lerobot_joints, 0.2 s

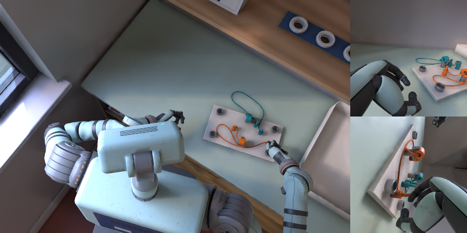R joints -24 45 21 128 89 -49 -70, 374 -386 51, 67 -22 -71, 39 92 9, 8, tips 14 25 90, 15 54 90, 6 37 62. L joints 27 37 -51 137 31 -65 110, 342 -26 77, -9 -78 -62, -99 11 0, 8, tips 15 -25 90, 15 -54 92, 6 -36 62. Torso joints 200. Base. Camera -49 -103 1342, 32 8 -95, 27 -96 1
{"right_j1.pos": -23.9, "right_j2.pos": 45.0, "right_j3.pos": 21.5, "right_j4.pos": 128.0, "right_j5.pos": 89.3, "right_j6.pos": -49.5, "right_j7.pos": -70.2, "right_grip.pos": 10, "right_thumb_x.pos": 14.5, "right_thumb_y.pos": 24.8, "right_thumb_z.pos": 90.1, "right_index_x.pos": 14.8, "right_index_y.pos": 54.1, "right_index_z.pos": 89.8, "right_middle_x.pos": 5.7, "right_middle_y.pos": 36.9, "right_middle_z.pos": 62.0, "left_j1.pos": 27.5, "left_j2.pos": 37.3, "left_j3.pos": -51.2, "left_j4.pos": 137.0, "left_j5.pos": 31.1, "left_j6.pos": -65.5, "left_j7.pos": 110.2, "left_grip.pos": 10, "left_thumb_x.pos": 14.6, "left_thumb_y.pos": -24.9, "left_thumb_z.pos": 90.4, "left_index_x.pos": 14.7, "left_index_y.pos": -54.0, "left_index_z.pos": 92.0, "left_middle_x.pos": 5.7, "left_middle_y.pos": -36.5, "left_middle_z.pos": 62.0, "t1.pos": 200.3, "forward.pos": 0.0, "left.pos": 0.0, "turn_left.pos": 0.0}

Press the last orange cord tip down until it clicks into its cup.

{"right_j1.pos": -23.9, "right_j2.pos": 45.7, "right_j3.pos": 21.7, "right_j4.pos": 128.4, "right_j5.pos": 88.3, "right_j6.pos": -50.0, "right_j7.pos": -68.8, "right_grip.pos": 10, "right_thumb_x.pos": 14.6, "right_thumb_y.pos": 25.1, "right_thumb_z.pos": 90.7, "right_index_x.pos": 14.8, "right_index_y.pos": 54.8, "right_index_z.pos": 92.8, "right_middle_x.pos": 5.7, "right_middle_y.pos": 36.9, "right_middle_z.pos": 62.1, "left_j1.pos": 27.7, "left_j2.pos": 37.2, "left_j3.pos": -51.2, "left_j4.pos": 137.1, "left_j5.pos": 31.3, "left_j6.pos": -65.9, "left_j7.pos": 110.4, "left_grip.pos": 10, "left_thumb_x.pos": 14.2, "left_thumb_y.pos": -24.2, "left_thumb_z.pos": 90.4, "left_index_x.pos": 14.7, "left_index_y.pos": -53.6, "left_index_z.pos": 91.9, "left_middle_x.pos": 5.7, "left_middle_y.pos": -36.5, "left_middle_z.pos": 62.1, "t1.pos": 199.4, "forward.pos": 0.0, "left.pos": 0.0, "turn_left.pos": 0.0}
